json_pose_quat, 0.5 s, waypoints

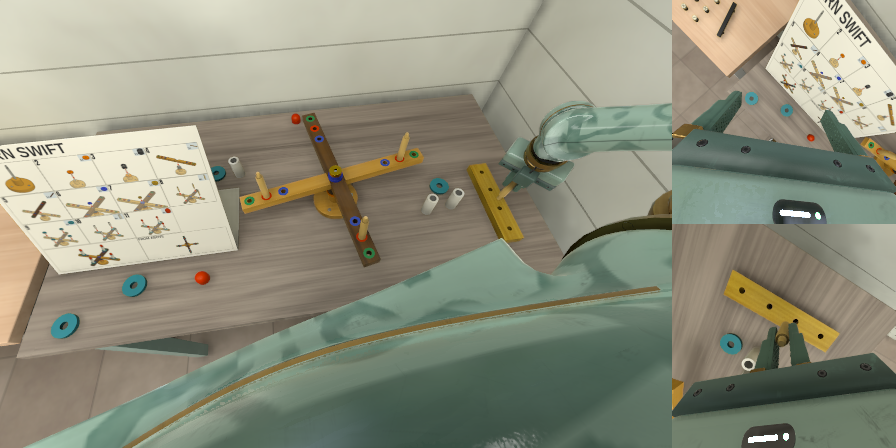R 289 -558 114, 12 -23 -97, -89 -46 0, 15. L 417 383 333, 47 18 -86, 35 -94 -1, 110. Base. Camera 98 -25 638, 43 -18 -88, -39 -92 0
{"right": {"position": [0.289, -0.558, 0.114], "rotation": [0.067, 0.848, -0.514, 0.114], "gripper": 0.015}, "left": {"position": [0.417, 0.383, 0.333], "rotation": [0.049, -0.950, -0.171, -0.257], "gripper": 0.110}, "base": [0.000, 0.000, 0.000]}

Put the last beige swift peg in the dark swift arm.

{"right": {"position": [0.467, -0.498, 0.154], "rotation": [0.050, 0.913, -0.386, 0.123], "gripper": 0.000}, "left": {"position": [0.419, 0.383, 0.333], "rotation": [0.049, -0.950, -0.171, -0.256]}}
